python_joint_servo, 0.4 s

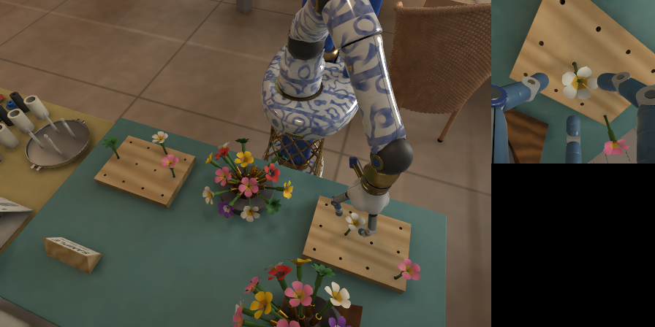R joints -16 38 22 99 -18 47 -46, 466 263 145, 0 0 -100, -5 100 0, 62, tips 0 -39 147, 33 20 147, -34 20 147. Torso joints 565. Base. Camera 899 139 867, -55 -22 -81, -36 93 -1
arm.servo_j([-0.285, 0.659, 0.390, 1.722, -0.321, 0.819, -0.796])
arm.gripper.move(0.062)
arm.move_thumb(0.000, -0.039, 0.147)
arm.move_index(0.033, 0.020, 0.147)
arm.move_middle(-0.034, 0.020, 0.147)
torso.move(0.565)
base.move(0.000, 0.000, 0.000)

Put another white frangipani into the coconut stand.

arm.servo_j([-0.300, 0.674, 0.381, 1.733, -0.330, 0.790, -0.778])
arm.move_thumb(0.000, -0.040, 0.146)
arm.move_index(0.034, 0.019, 0.147)
